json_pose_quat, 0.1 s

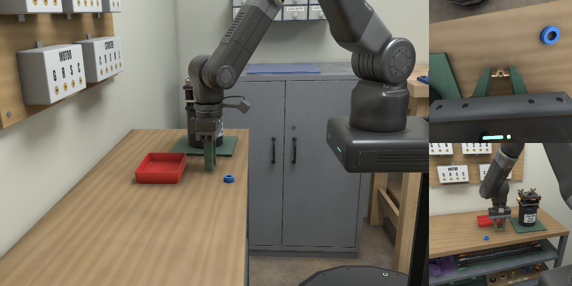R 508 160 16, 0 0 -100, 10 99 0, 32. Camera 439 1136 370, 6 -95 -30, -100 -5 -3
{"arm": {"position": [0.508, 0.160, 0.016], "rotation": [0.001, -0.050, -0.999, -0.001], "gripper": 0.032}}

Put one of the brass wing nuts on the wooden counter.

{"arm": {"position": [0.508, 0.160, 0.015], "gripper": 0.044}}
